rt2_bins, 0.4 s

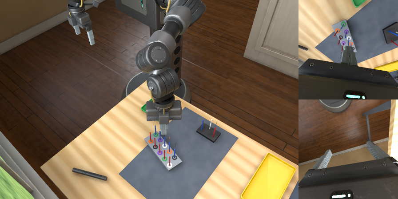R 492 84 194, 0 0 -100, 0 100 0, 110. L 561 658 108, 8 9 -99, -73 68 0, 0. Camera 901 1006 812, -42 -52 -74, -73 68 -5

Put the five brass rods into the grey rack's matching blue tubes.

0 128 128 128 128 128 128 0 128 127 128 128 128 128 220
